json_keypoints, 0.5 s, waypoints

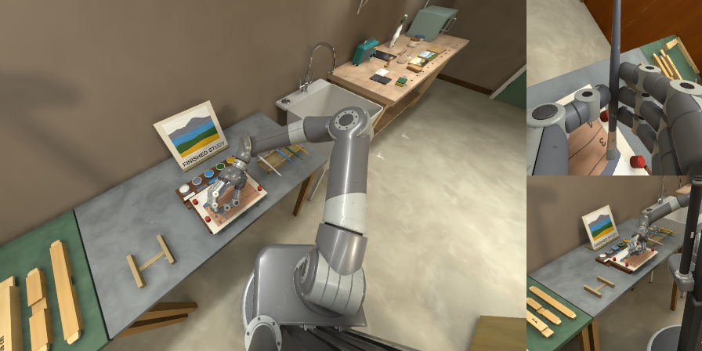R 311 339 139, -84 40 -38, 8 77 64, 5, tips 0 -15 174, 30 12 178, 0 13 177, -30 14 177. Base. Camera 13 158 778, 58 1 -81, 2 -100 0
{"arm": {"points": [411.4, 291.4, 184.4, 310.2, 329.7, 131.0, 312.1, 348.8, 146.9], "thumb": [0.0, -15.3, 174.5], "index": [30.3, 11.9, 177.8], "middle": [0.0, 13.0, 177.4], "ring": [-30.3, 13.7, 177.3]}, "base": [0.0, 0.0, 0.000]}

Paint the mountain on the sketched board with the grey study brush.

{"arm": {"points": [400.4, 297.6, 172.5, 300.2, 339.4, 120.6, 301.9, 354.7, 133.4], "thumb": [0.0, 17.8, 155.5], "index": [30.3, -7.3, 168.7], "middle": [0.0, -7.9, 167.4], "ring": [-30.3, -8.0, 167.4]}, "base": [1.2, 0.0, 0.000]}
